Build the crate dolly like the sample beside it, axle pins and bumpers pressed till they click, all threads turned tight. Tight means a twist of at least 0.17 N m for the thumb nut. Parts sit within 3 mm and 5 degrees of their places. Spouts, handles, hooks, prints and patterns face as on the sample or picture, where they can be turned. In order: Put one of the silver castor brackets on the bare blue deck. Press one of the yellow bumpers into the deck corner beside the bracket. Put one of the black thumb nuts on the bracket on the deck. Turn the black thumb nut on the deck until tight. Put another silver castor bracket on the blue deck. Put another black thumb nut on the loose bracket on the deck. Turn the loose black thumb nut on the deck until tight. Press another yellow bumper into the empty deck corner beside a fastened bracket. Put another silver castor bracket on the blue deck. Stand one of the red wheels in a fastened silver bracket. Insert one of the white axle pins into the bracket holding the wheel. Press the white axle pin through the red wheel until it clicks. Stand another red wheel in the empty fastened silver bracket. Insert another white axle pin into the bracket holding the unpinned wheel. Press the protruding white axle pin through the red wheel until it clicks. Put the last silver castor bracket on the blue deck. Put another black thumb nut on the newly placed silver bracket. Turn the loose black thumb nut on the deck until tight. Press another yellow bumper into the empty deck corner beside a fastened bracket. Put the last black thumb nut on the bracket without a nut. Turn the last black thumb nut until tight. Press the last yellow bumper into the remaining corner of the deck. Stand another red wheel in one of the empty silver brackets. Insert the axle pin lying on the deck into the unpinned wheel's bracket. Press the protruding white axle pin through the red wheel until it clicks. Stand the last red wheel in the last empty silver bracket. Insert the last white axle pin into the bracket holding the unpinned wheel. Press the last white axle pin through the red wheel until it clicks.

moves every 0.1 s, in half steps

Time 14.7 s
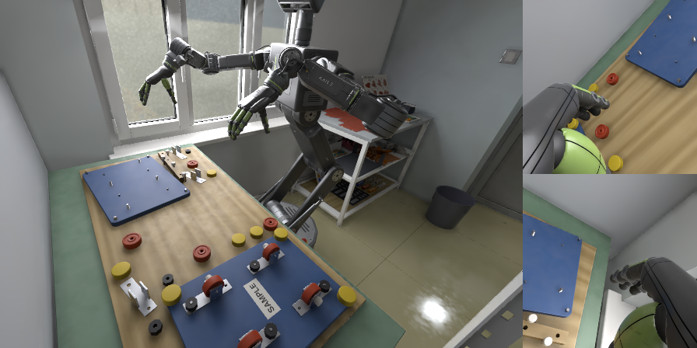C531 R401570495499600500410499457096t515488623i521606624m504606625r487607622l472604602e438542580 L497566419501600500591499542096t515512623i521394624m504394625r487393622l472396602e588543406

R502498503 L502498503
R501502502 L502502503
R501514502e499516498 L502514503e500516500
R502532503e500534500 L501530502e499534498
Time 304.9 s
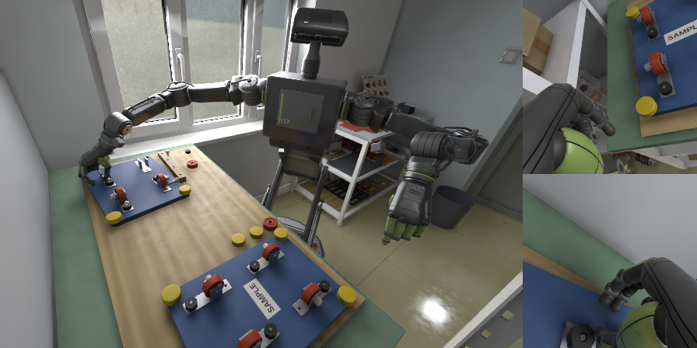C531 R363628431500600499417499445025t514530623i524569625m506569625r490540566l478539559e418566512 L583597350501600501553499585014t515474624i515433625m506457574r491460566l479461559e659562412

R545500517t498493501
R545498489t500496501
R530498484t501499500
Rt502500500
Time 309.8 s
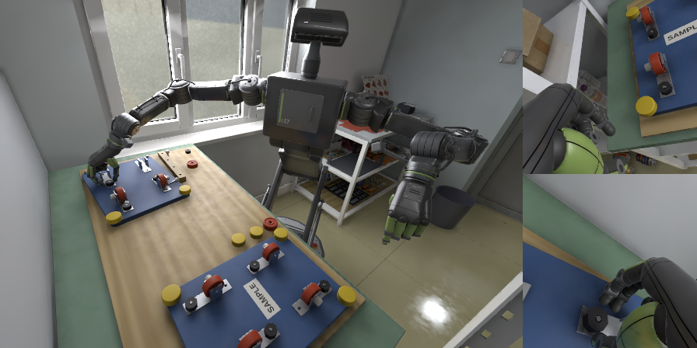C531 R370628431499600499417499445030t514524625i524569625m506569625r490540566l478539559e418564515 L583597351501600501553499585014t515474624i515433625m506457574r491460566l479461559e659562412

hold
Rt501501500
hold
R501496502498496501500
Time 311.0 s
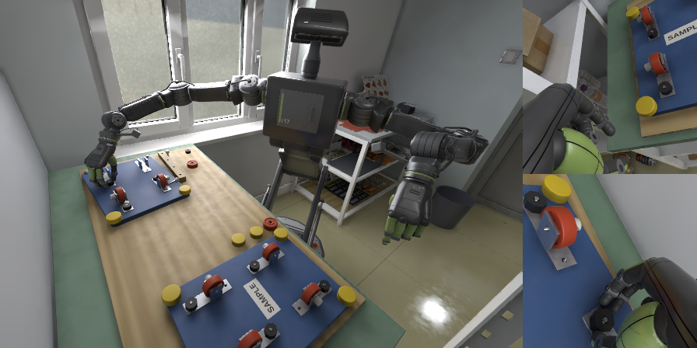C531 R371628430500600500476500403029t515525624i524569625m506569625r490540566l478539559e418566512 L583597350501600501553499585014t515474624i515433625m506457574r491460566l479461559e659562412

R506498501498424501500t500502500i500499500m500499500r500500501l501500500
R504496500498448501500t500507498i499497499m500497499r500500499l500500499
R503496498498482501500t500513497i499495499m500495499r500500497l500500497
R500498500501526502500t501516496i499493499m499494498
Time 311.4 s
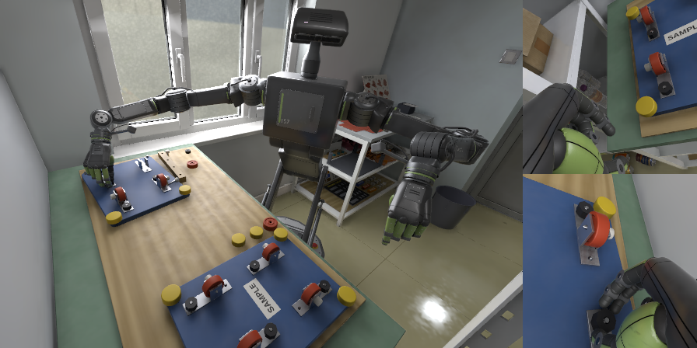C531 R371629430500600498519499402022t516528624i523565624m506565624r490540564l479539558e418570504 L583597350501600501553499585014t515474624i515433625m506457574r491460566l479461559e659562412

R500496500503562501500i500495499r500500497
R502496499500576500500t501516496i500494499m500496499r500500497l501501498
R502496499498572501500i499493498m500495499l501501498
R501496497498566501500r500500497l501501498
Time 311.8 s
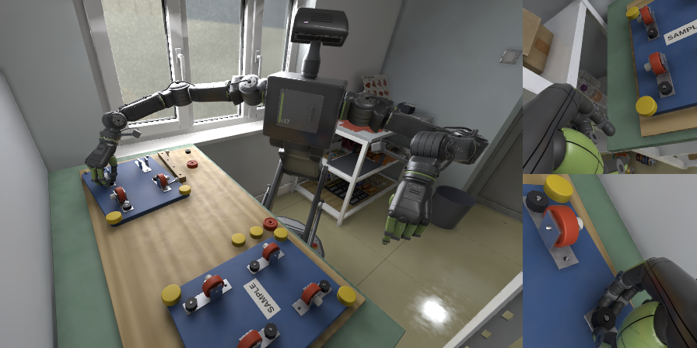C531 R371629431500600499470500405019t515530624i524564625m506564624r490540561l479540555e418565515 L583597351501600501553499585014t515474624i515433625m506457574r491460566l479461559e659562412

R501498497500564500500t501514496m500496499r500501497l500500498
R501498497500564500500t501513496i499495498m500497499l500500498
R499496498498566501500t502511497i500496499m500498499r500501498l500500498
R499496498498568501500t502510497m500499499l500501498e500516488
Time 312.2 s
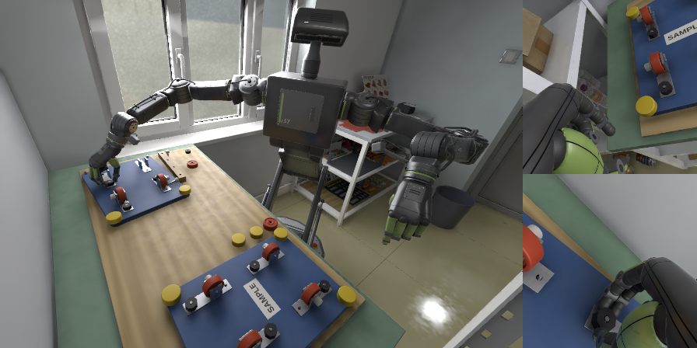C531 R371629430500600499429499429019t514529624i523564625m506563624r490541558l479540552e418563516 L583597351501600501553499585014t515474624i515433625m506457574r491460566l479461559e659562412

R499496498500580500500t502510498r500501499
R497498499500596500500t502509498i499497499m500499500e501544452
R497496499501578502500t501504499i499499500m500499500
R498496501501538502500t501500500i500501500m500500501r500499500l500499501
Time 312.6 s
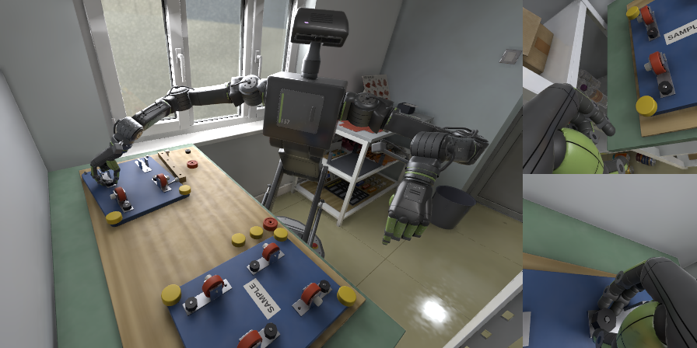C531 R371629430500600498403500477020t514528624i523563625m506564624r490542557l478541551e418571509 L583597351501600501553499585014t515474624i515433625m506457574r491460566l479461559e659563412

R500496500501486502500t500498500i500503500m500502500
R500496500501440502500t501498500i501503500m500503500
R501498502501418502500
R502498503501418502500i500501500
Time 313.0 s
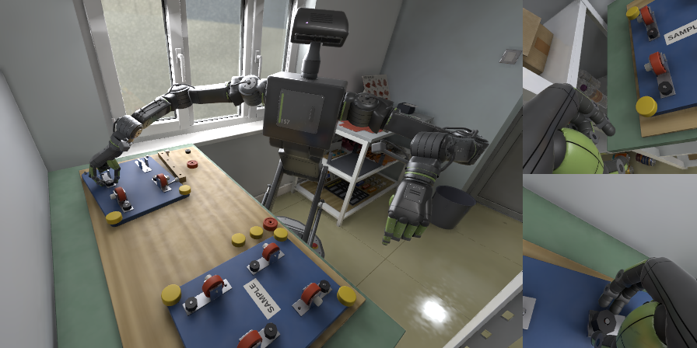C531 R371629430500600499413499451026t515525624i524567625m506566624r490541557l478540552e418568514 L583597350501600501553499585014t515474624i515433625m506457574r491460566l479461559e659562412

R502498503500422500500
R501498502500428500500
R501496502500432500500t500499500r500500501
R501496502501432502500t500502500i500501501m500501501r500500509l501499508
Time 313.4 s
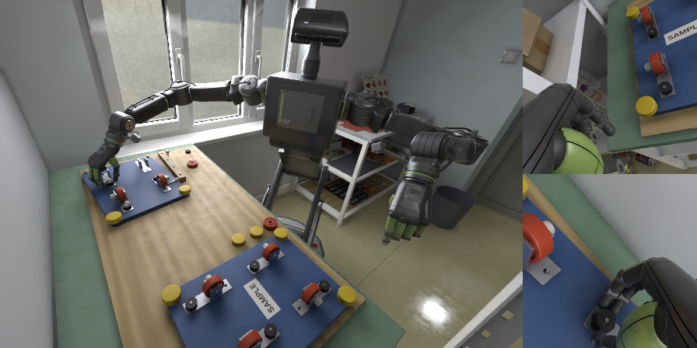C531 R371629430500600499445499416027t515525624i524567625m506567624r490541557l478540552e418566517 L583597350501600501553499585014t515474624i515433625m506457574r491460566l479461559e659562412

R503498501499432503500t501508499i500499500m500498500r500500508l501499507
R503498501498432501500t500501500i500500501m500500501
R503496498498450501500t500503500i500499500m500499500
R503496498498476501500t500509498i499496499m500497499r500500499l500500499
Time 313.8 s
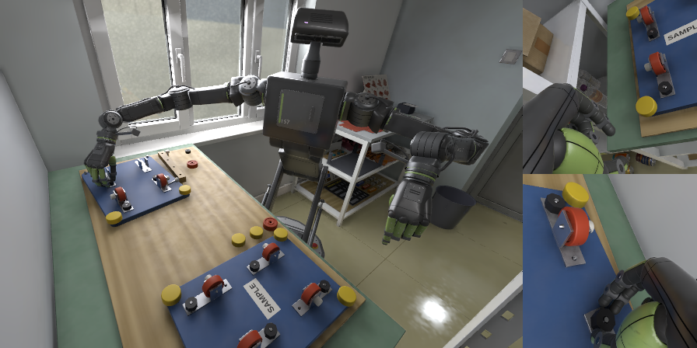C531 R371628430500600499494499400025t516527625i524567626m506566625r490541565l479539559e418570511 L583597350501600501553499585014t515474624i515433625m506457574r491460566l479461559e659562412

R500498500500514500500t500516495i499493497m500494497r500500497l500500497
R500498500502548499500t500517495i499493498m500494498l501500497
R500498500500564500500t500517495i500494499m500494498r500500497
R500496500500568500500r499500497l501501498
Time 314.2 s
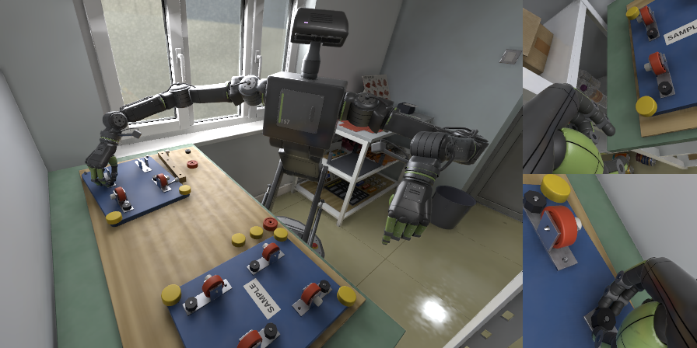C531 R371629430500600499468499405019t516529624i523563624m506564624r491541562l479539556e418567515 L583597351501600501553499585014t515474624i515433625m506457574r491460566l479461559e659562412

R500498500500568500500l500500498
R501498497500568500500t501514496i499496499r500500497l500500498
R499498498500574500500t501512497i499497499m500496499l500500498
R499498498498580501500t502510497i499498499r500501497l500501498
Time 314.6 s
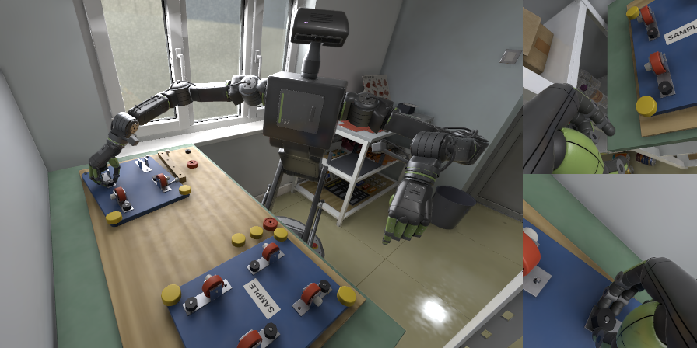C531 R371629430500600499430500428019t515529624i524562625m506564624r490540559l479539554e418566516 L583597350501600501553499585014t515474624i515433625m506457574r491460566l479461559e659562412

R498496501498586501500t502509498i500499500m500497500
R498498501500588500500t502507498m500498499
R498498501501560502500t501503500i500499500m500499500r500500501
R498498501501524502500t501500500i500501500m500501500r500499501l500499501
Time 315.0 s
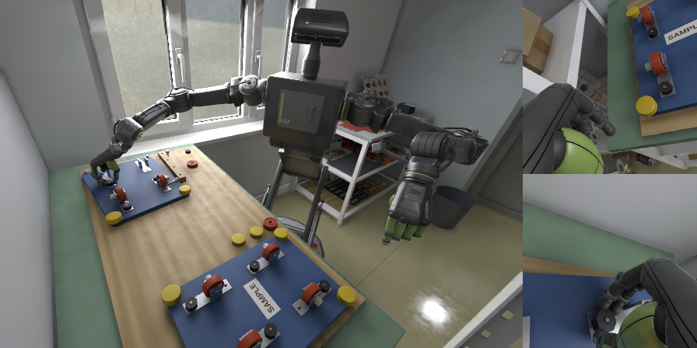C531 R371628430500600498402499481020t514528624i524562625m507564625r490541557l479540552e418572509 L583597350501600501553499585014t515474624i515433625m506457574r491460566l479461559e659563412

Rt501498500i500503500m500503500
R501498502t502498500i500504500
hold
Ri500501500
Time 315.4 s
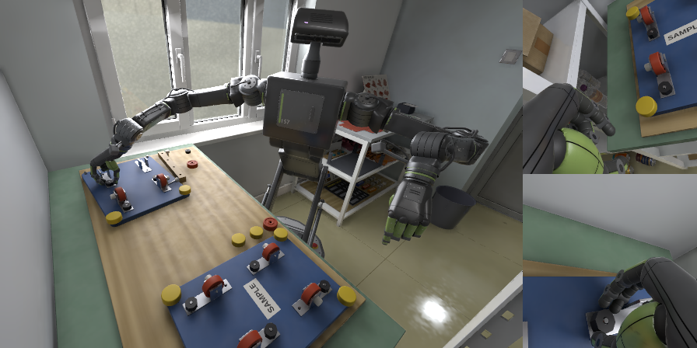C531 R370628430499600498401499486027t515525625i524566625m507567625r490540558l478539553e418572508 L583597350501600501553499585014t515474624i515433625m506457574r491460566l479461559e659562412

hold
R501498502500502500500
R503498501500498500500i500501500r500500502l501500502
R503498501500464500500i500502500m500501500l500500503
R503498501500424500500r500501504l500500503
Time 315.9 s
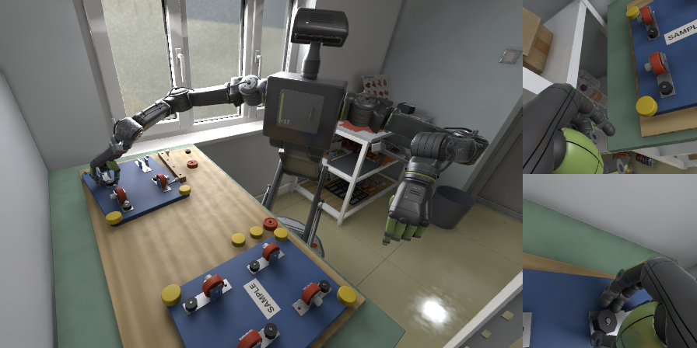C531 R371629430499600499405499469028t515525625i524567625m507568625r490540560l478539555e418571510 L583597350501600501553499585014t515474624i515433625m506457574r491460566l479461559e659563412

R502496503500412500500i500502501r500500504
R504496502500418500500r500500504l501500502
R503498501500424500500r500499503
R500498500498430501500r500500502l500500502
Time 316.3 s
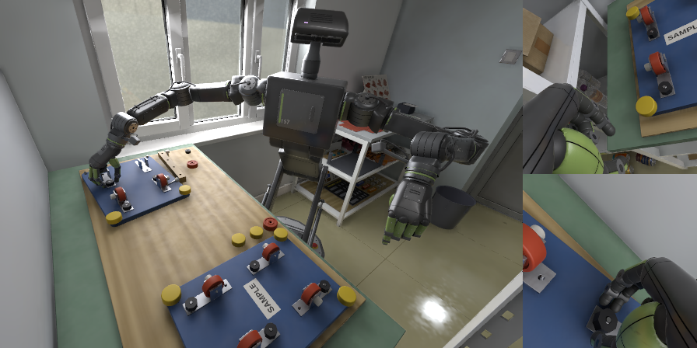C531 R371629430500600500435500424029t515525625i524569626m507568625r490540564l479539557e418566517 L583597351501600501553499585014t515474624i515433625m506457574r491460566l479461559e659562412

R500496500498434501500r500500502l500500502
R503496501499434503500t500506500i500494500m500494501l500500502
R503496501499430503500m500491501
R503498501500428500500t500501500i500493500m500495500
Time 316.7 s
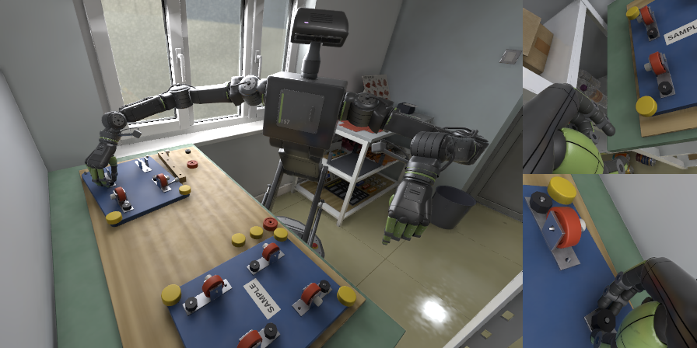C531 R371628430499600499485499401022t517527625i524564626m507563626r490540566l479539559e418569514 L583597350501600501553499585014t515474624i515433625m506457574r491460566l479461559e659562412

R502498499500438500500t499505499i500497499e500520451
R503498498500464500500t499520494i499491497m499492496r500500498l500500498
R504498500t501531488i498487495m499488494r500500497l501500497
Rt501534486i498486495m499487494
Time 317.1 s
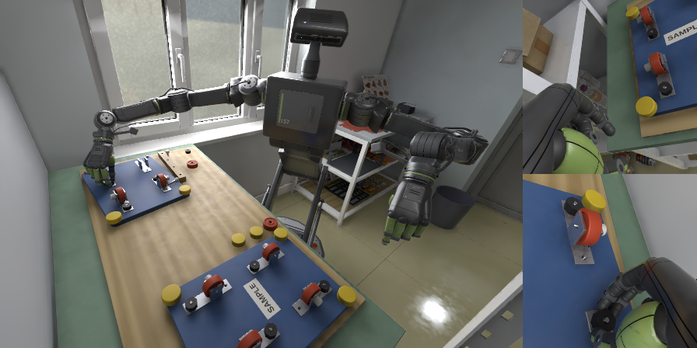C531 R371629430500600499508499400018t517529624i524561625m506562625r490540564l479539557e418571507 L583597350501600501553499585014t515474624i515433625m506457574r491460566l479461559e659562412

Rt502536484i497485494m499485493r500500497l501501497
Rt503538482i497483493m499483491r500500497
R502496499500510500500r500500497l500500498
R501496497500540500500r500500497l500500498
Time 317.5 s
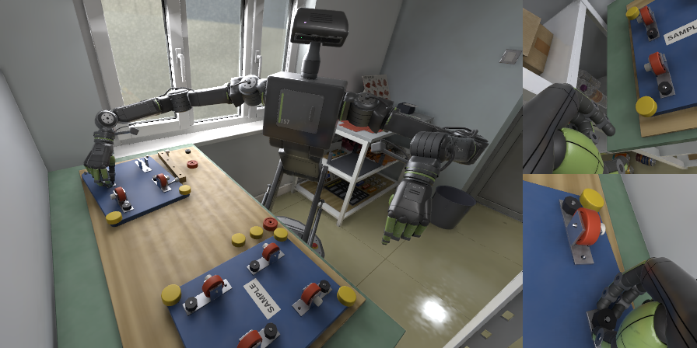C531 R371629430500600499501499400016t516530624i524561625m504561624r490540561l479540555e418571508 L583597350501600501553499585014t515474624i515433625m506457574r491460566l479461559e659562412

R501496497501564502500t503537483m501484492l500500498
R501496497498570501500t503536484r500501497l500501498
R499496498498568501500
R498494497498548501500t506534485i497486495m501485493l500501498
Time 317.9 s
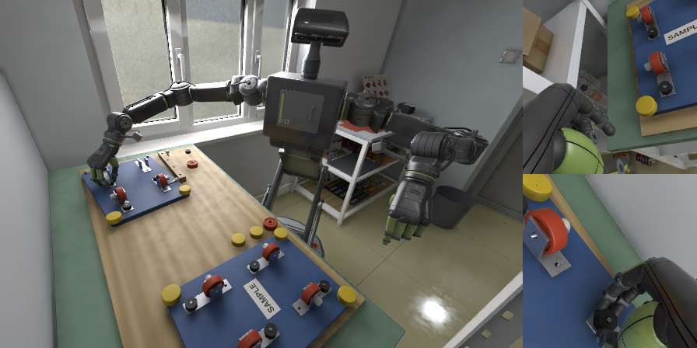C531 R372629430500600500455500411016t510530624i525560624m504562625r491541558l479541552e418566516 L583597351501600501553499585014t515474624i515433625m506457574r491460566l479461559e659562412

R496494498498522501500t508533486i497487495r499501499
Rt510532486i497488495r499501499l500501499
Rt511531487m501485493
Rt511531488i497489496m500486494r500501499
R500496500498512501500
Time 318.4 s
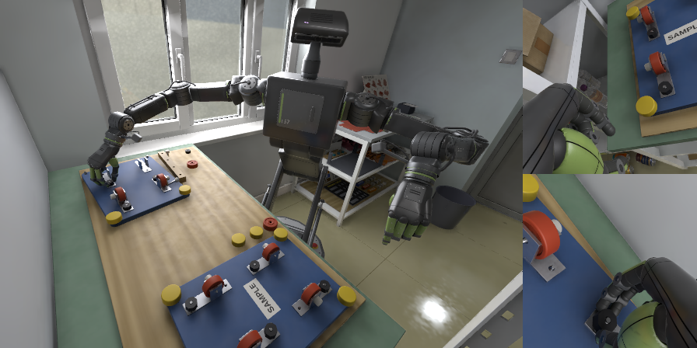C531 R371629430500600499451499413017t511529624i525560625m507562625r490542556l478542551e418566517 L583597350501600501553499585014t515474624i515433625m506457574r491460566l479461559e659562412

R500496500498528501500
R497496499500532500500
R497496499500530500500t512531488r500501499
R497496499499520503500
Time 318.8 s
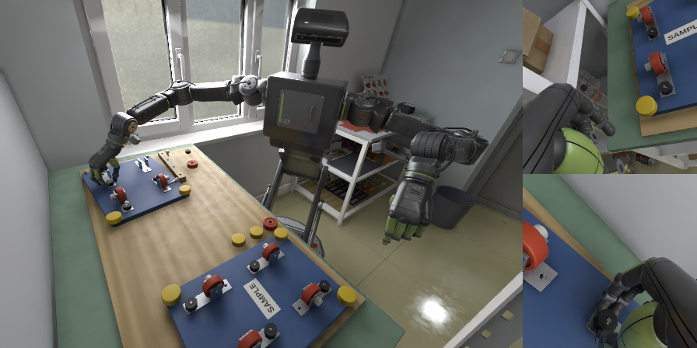C531 R371629430500600499435499424017t511529624i524559625m506563625r490542556l478542551e418565517 L583597350501600501553499585014t515474624i515433625m506457574r491460566l479461559e659562412

hold
hold
R497496502500518500500t511532487i497490496
R497496502500532500500
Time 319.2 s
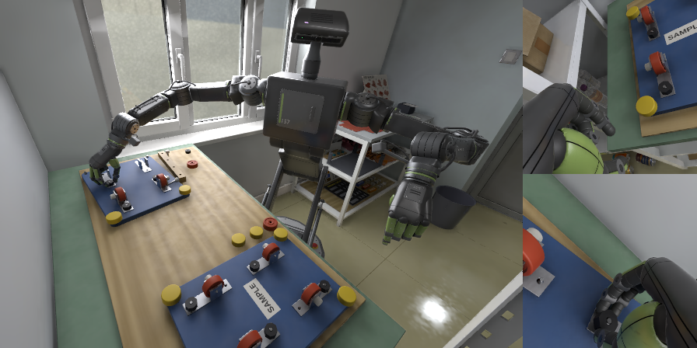C531 R371629429500600499430499429016t513529624i524558624m506563625r490543556l478542551e418566516 L583597350501600501553499585014t515474624i515433625m506457574r491460566l479461559e659562412

R495496503500534500500
R496496505498528501500t511532486i498489495m500484493
hold
R496496505501508502500
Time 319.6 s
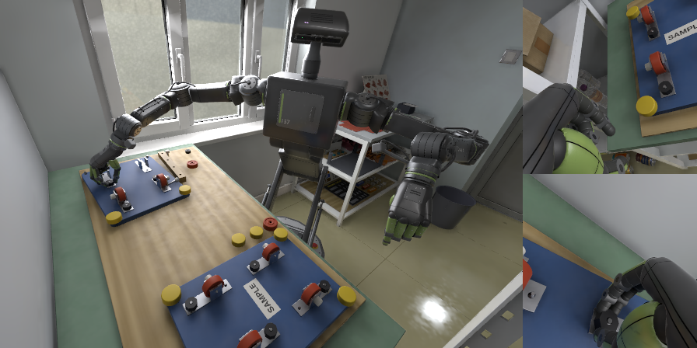C531 R371629429500600498418499442016t513530624i524558624m507563625r490543556l478542551e418567515 L583597350501600501553499585014t515474624i515433625m506457574r491460566l479461559e659562412

hold
Rt512533486m498483492
R496496505498504501500
R496496505498518501500
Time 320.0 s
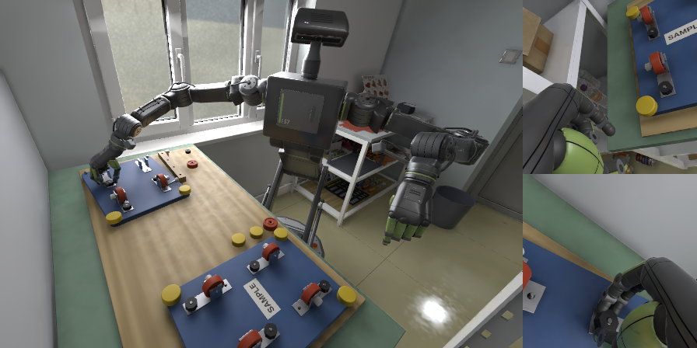C531 R371629429500600499418499443016t513530624i524558624m507563625r490543556l478542551e418567515 L583597350501600501553499585014t515474624i515433625m506457574r491460566l479461559e659562412

R496496505500530500500
R496496505500532500500
R496496505501528502500
R496496505501518502500
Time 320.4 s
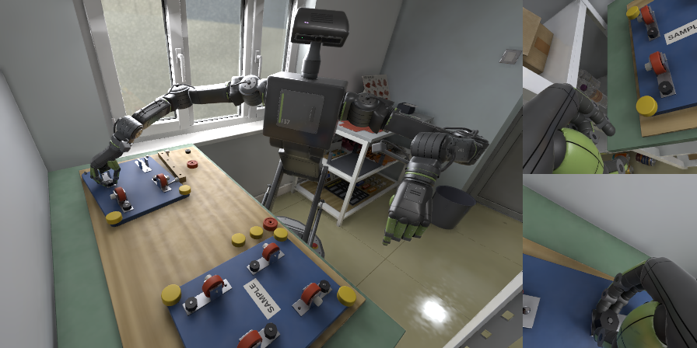C531 R371629429500600499409499458016t513530624i524558624m507564625r490543556l478542551e418569512 L583597350501600501553499585014t515474624i515433625m506457574r491460566l479461559e659562412

Rt514533485m499481491
R495496508498506501500
hold
hold
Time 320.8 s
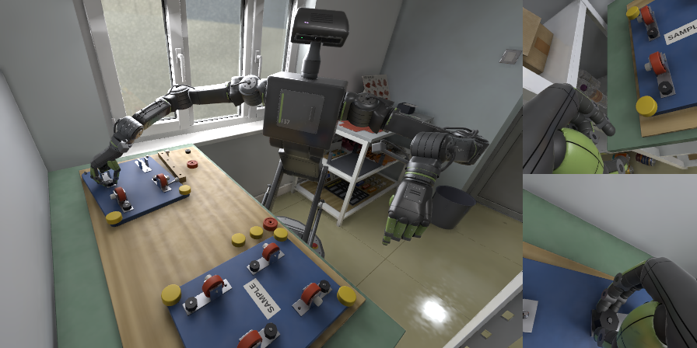C531 R371629429500600498407499463016t514530624i524558624m509564625r490543556l478542551e418569512 L583597350501600501553499585014t515474624i515433625m506457574r491460566l479461559e659562412

R497496507501490502500t511526490i498492497m497485494
R496496505501478502500t504509498i499497499m498495498
R496496505501472502500t500499500i500501500m500501500
R496496505498470501500t499497500i500503500m501503500
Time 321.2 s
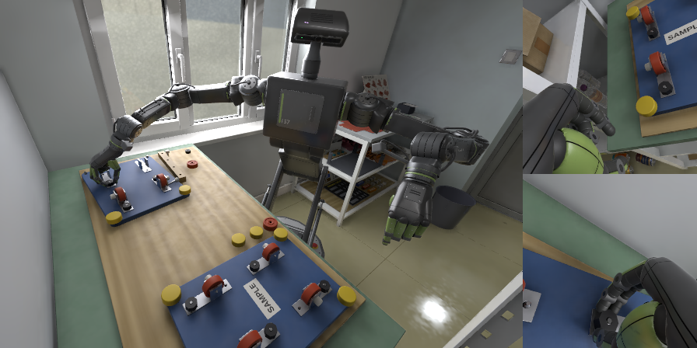C531 R371629429500600499414499450018t514529624i524559624m508564625r490543556l478542551e418568514 L583597350501600501553499585014t515474624i515433625m506457574r491460566l479461559e659562412

R496496505498482501500t499496499i500505500m501505500
Rt499494499i500509500m500507500r500498504l500498504
Rt500496500i499509501m498503500r500499503l500499503
R503496501500498500500t501498500i499505501r500498506l501498506
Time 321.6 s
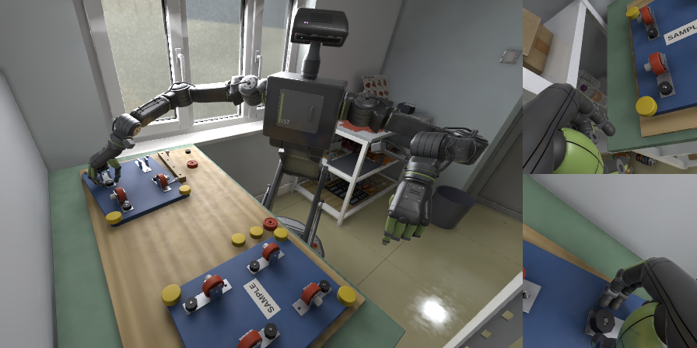C531 R370629430499600499418499443032t514522624i524568624m508571625r490542558l478540553e418567515 L583597350501600501553499585014t515474624i515433625m506457574r491460566l479461559e659562412

R503488501t501501501l500500503
R503474501m499500500l500500503
R507460500r500500502l500500502
R514450496500498500500t500494500i500507500m499506500r500500502
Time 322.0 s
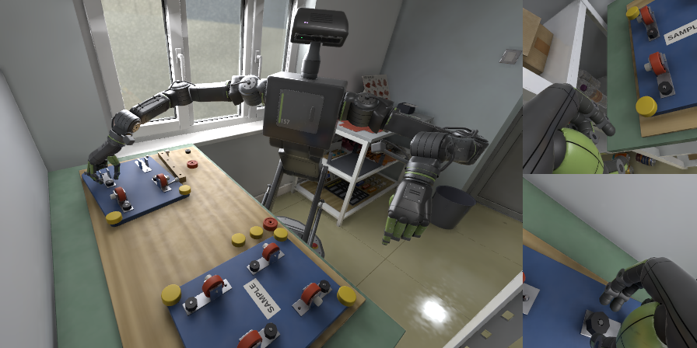C531 R371624430500600499418499442032t515523625i523569625m507570625r490540563l478540557e418565516 L583597350501600501553499585014t515474624i515433625m506457574r491460566l479461559e659562412

R527440490500496500500t500488500i500513500m500512500r500500502
R541436482500492500500i500511500r500500502l501500501
R556442477500488500500r500500502
R571454471500486500500l500499501
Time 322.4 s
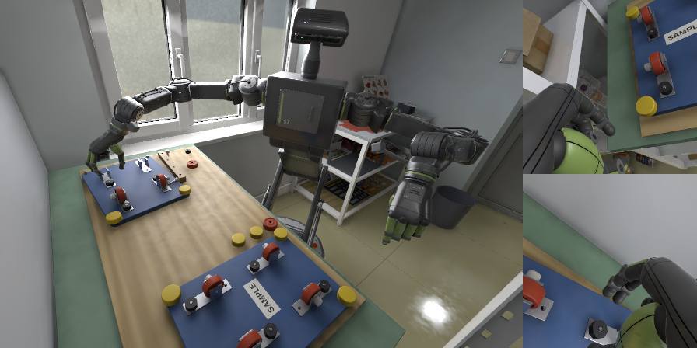C531 R379612426499600499422499438055t515512625i523581625m506582625r490540565l479540559e418563517 L583597350501600501553499585014t515474624i515433625m506457574r491460566l479461559e659562412

R582468466500484500500l500499501e497494488
R589480462500484500500
R594488459500482500500
R598496457500480500500
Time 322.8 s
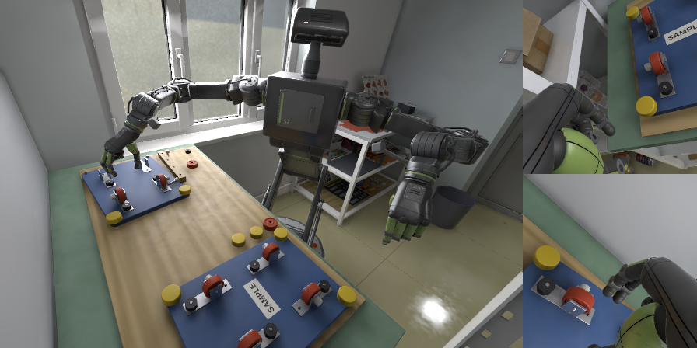C531 R398607418499600499430498428056t515511625i523582625m506582625r490540566l479539560e417563514 L583597350501600501553499585014t515474624i515433625m506457574r491460566l479461559e659562412

R596498458500482500500
R597498459500482500500
R597498459500482500500
R597500459500480500500
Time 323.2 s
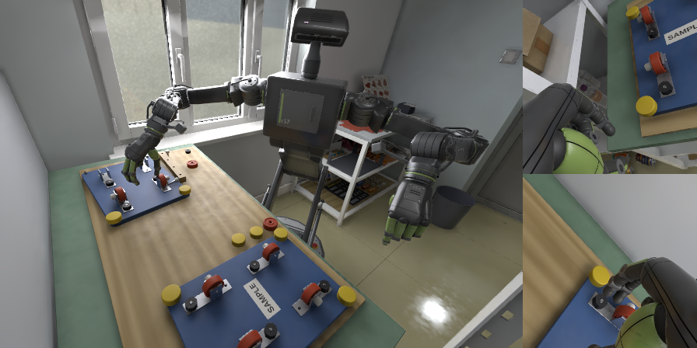C531 R419607409499600499441498419056t515511625i523582625m506582625r490540566l479539560e418569504 L583597350501600501553499585014t515474624i515433625m506457574r491460566l479461559e659562412

R596500458499480498500
R596498458501482497500
R597498459500482500500e514520431
R597498459500480500500
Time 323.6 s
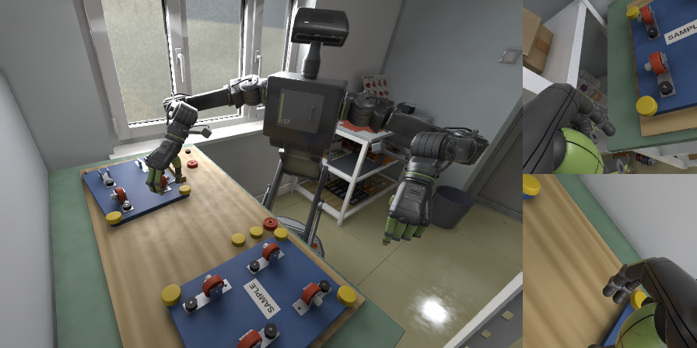C531 R440607399499600499453498412056t515511625i523582625m506582625r490540566l479539560e420575490 L583597350501600501553499585014t515474624i515433625m506457574r491460566l479461559e659562412

R597496459500480500500
R597498459500482500500
R597500459500482500500
R595500460500482500500
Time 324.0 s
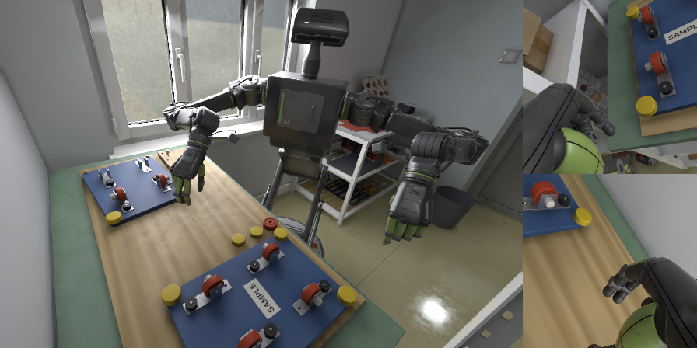C531 R462607390499600499466499406056t515511625i523582625m506582625r490540566l479539560e426579474 L583597350501600501553499585014t515474624i515433625m506457574r491460566l479461559e659562412

R591504461500482500500
R589514462499482498500e540512438
R584526465499484498500e540514447
R576536467500486500500e542520453
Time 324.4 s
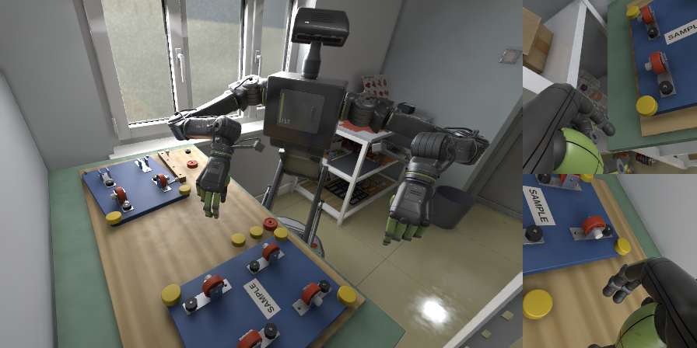C531 R481610381499600499479499402056t515511625i523582625m506582625r490540566l479539560e435582460 L583597350501600501553499585014t515474624i515433625m506457574r491460566l479461559e659562412

R565544472500486500500
R553546479497488499500
R538536486497492499500
R525528492
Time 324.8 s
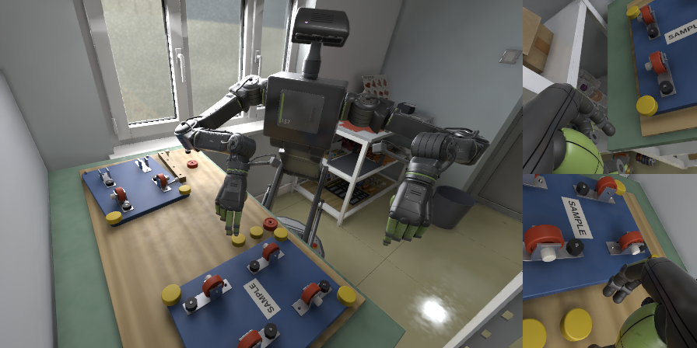C531 R493620376499600498487498401056t515511625i523582625m506582625r490540566l479539560e442587454 L583597350501600501553499585014t515474624i515433625m506457574r491460566l479461559e659562412

R511514495500498500500
R503502501
hold
R499498503
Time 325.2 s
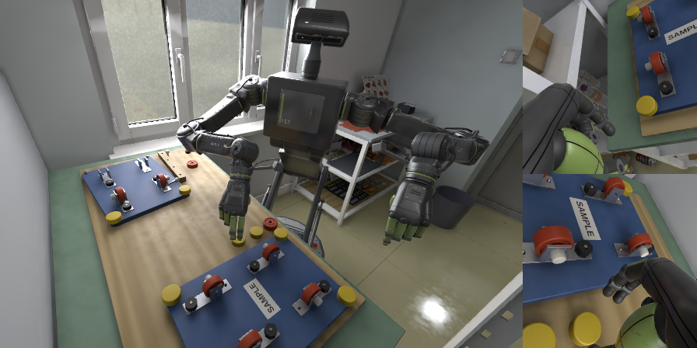C531 R495622375499600499488499401056t515511625i523582625m506582625r490540566l479539560e444588453 L583597350501600501553499585014t515474624i515433625m506457574r491460566l479461559e659562412

hold
hold
hold
R497498502
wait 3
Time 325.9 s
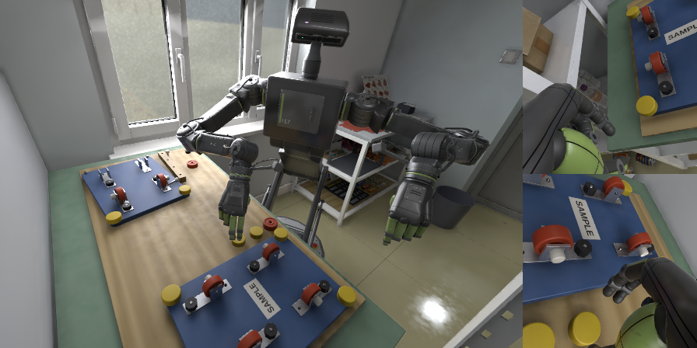C531 R495622375499600499488499401056t515511625i523582625m506582625r490540566l479539560e443588454 L583597350501600501553499585014t515474624i515433625m506457574r491460566l479461559e659562412

R499508503
R499518506
R499528506
R498532504501500497500
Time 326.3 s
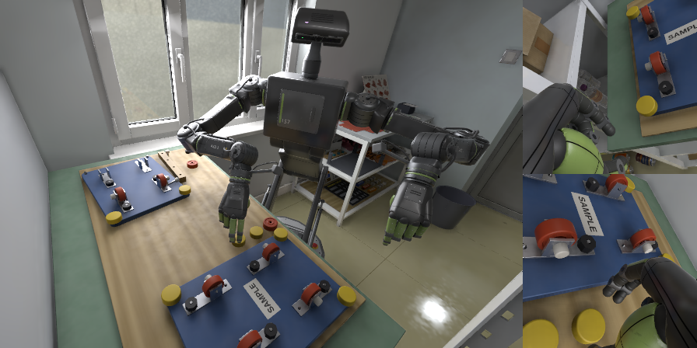C531 R495626376499600499488499401056t515511625i523582625m506582625r490540566l479539560e444590455 L583597350501600501553499585014t515474624i515433625m506457574r491460566l479461559e659562412

R499532503
R499530503
R499524503
R498516501
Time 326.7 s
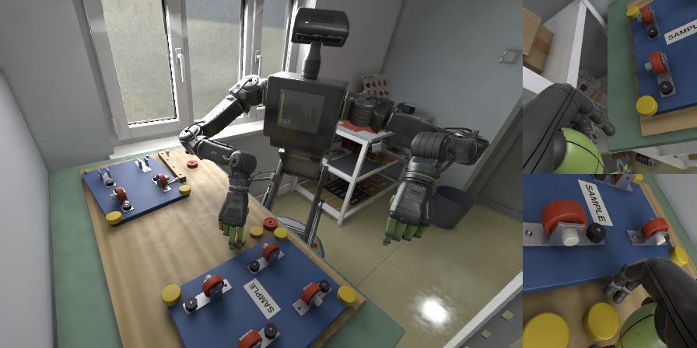C531 R495632376500600499488499401056t515511625i523582625m506582625r490540566l479539560e444593456 L583597350501600501553499585014t515474624i515433625m506457574r491460566l479461559e659562412

R498508501
hold
hold
Rt500505500i500495500m500495500
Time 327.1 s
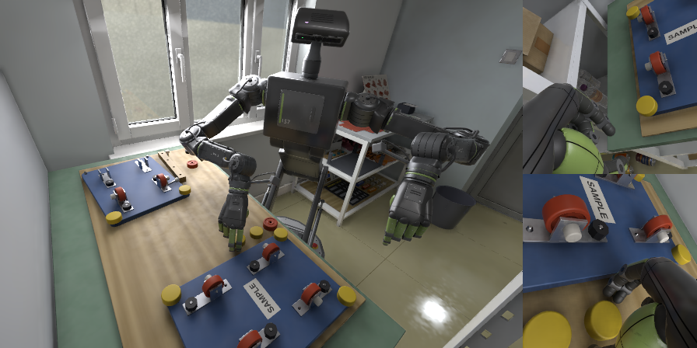C531 R495634375500600499488499401056t515511625i523582625m506582625r490540566l479539560e445594457 L583597350501600501553499585014t515474624i515433625m506457574r491460566l479461559e659562412

hold
Rt500505500i500495500m500495500
Rt500504500i500495500m500495500
Rt500504500i500495500m500495500
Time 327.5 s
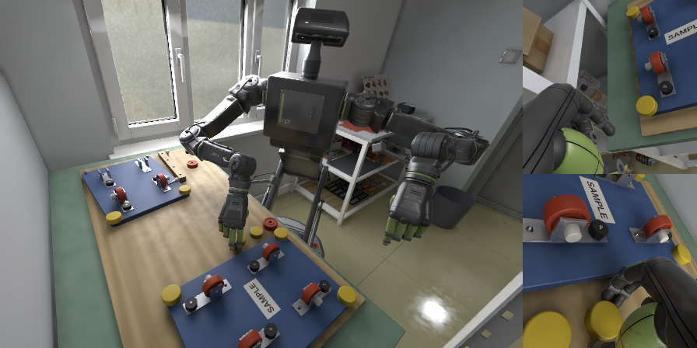C531 R495634375501600499488499401044t515517625i523576625m506576625r490540566l479539560e445594457 L583597350501600501553499585014t515474624i515433625m506457574r491460566l479461559e659562412

Rt500504500i500495500m500495500
Rt500505500i500496500m500495500
Rt500500499i500498500m500495500
Rt501509498i500496499m500496498l500500499
R499498503t502527493i499489497m499489496r500500497l500500498
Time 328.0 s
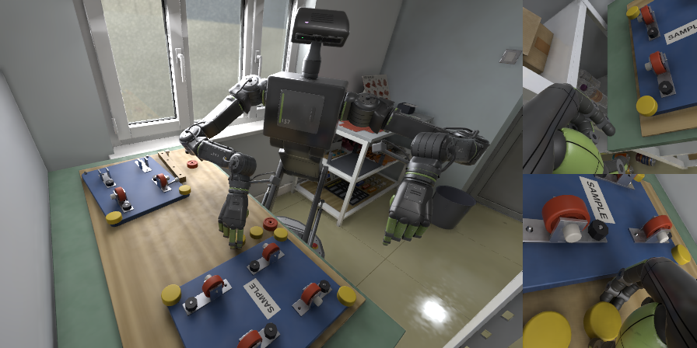C531 R495634375500600499488499401037t515518624i524571625m506570626r490540566l479539560e445594457 L583597350501600501553499585014t515474624i515433625m506457574r491460566l479461559e659562412

Rt504540486i498482495m499484493l501500497
Rm499483493r500500497
Rt504538485i497480494m500481492r500500497l501501497
Rt504538485m500480492r500500497
